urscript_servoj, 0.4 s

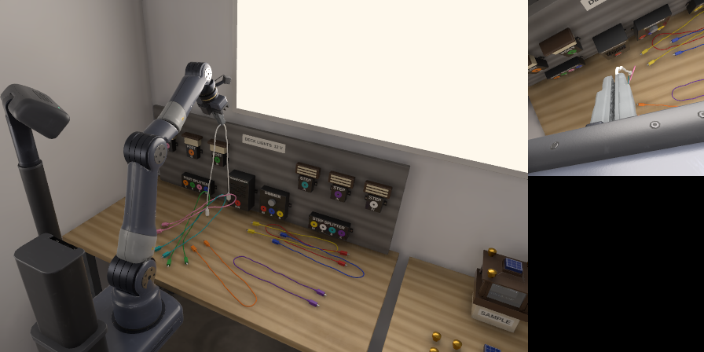R joints -6 24 35 -6 93 13, 591 28 495, 47 -7 -88, -15 -99 -1, 2. Torso joints 425. Base. Camera -561 -721 1037, 78 38 -49, 46 -89 4
servoj([-0.0998, 0.4253, 0.6046, -0.1133, 1.6233, 0.2203])
rq_move(249)
set_torso([0.425])
set_base([0.000, 0.000, 0.0000])

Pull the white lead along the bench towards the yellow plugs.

servoj([0.0773, 0.4023, 0.5855, -0.0163, 1.6550, 0.0236])
rq_move(255)
